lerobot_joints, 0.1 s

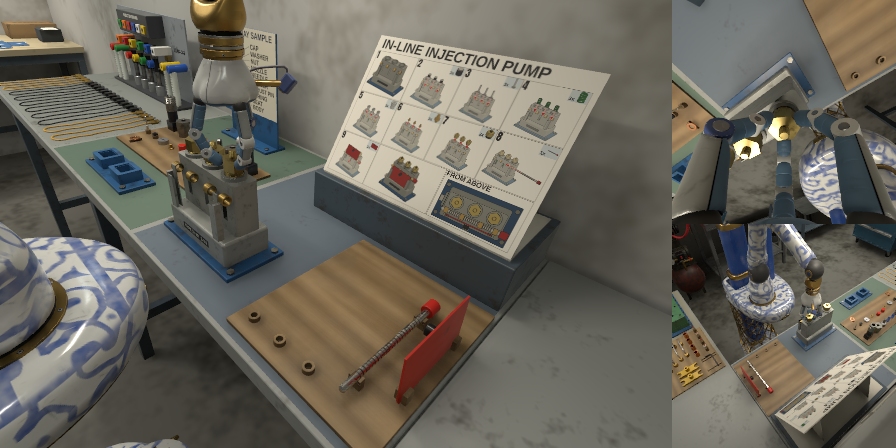R joints 3 6 11 120 -2 54 165, 411 43 993, 0 -1 -100, -92 -40 0, 27, tips 0 -22 146, 19 10 146, -19 11 146. Torso joints 513. Base. Camera 110 -453 1237, 63 56 -54, 69 -72 7
{"j1.pos": 3.3, "j2.pos": 5.7, "j3.pos": 11.3, "j4.pos": 120.3, "j5.pos": -2.0, "j6.pos": 54.0, "j7.pos": 165.5, "grip.pos": 19, "thumb_x.pos": 0.0, "thumb_y.pos": -21.6, "thumb_z.pos": 145.7, "index_x.pos": 19.3, "index_y.pos": 10.2, "index_z.pos": 145.5, "middle_x.pos": -18.8, "middle_y.pos": 10.8, "middle_z.pos": 145.7, "t1.pos": 512.9, "forward.pos": 0.0, "left.pos": 0.0, "turn_left.pos": 0.0}

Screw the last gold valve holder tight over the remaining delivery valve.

{"j1.pos": 3.1, "j2.pos": 5.9, "j3.pos": 11.2, "j4.pos": 120.3, "j5.pos": -2.0, "j6.pos": 53.8, "j7.pos": 167.0, "grip.pos": 21, "thumb_x.pos": 0.0, "thumb_y.pos": -22.2, "thumb_z.pos": 145.6, "index_x.pos": 20.3, "index_y.pos": 11.2, "index_z.pos": 145.5, "middle_x.pos": -19.8, "middle_y.pos": 11.8, "middle_z.pos": 145.7, "t1.pos": 512.7, "forward.pos": 0.2, "left.pos": 0.0, "turn_left.pos": 0.0}
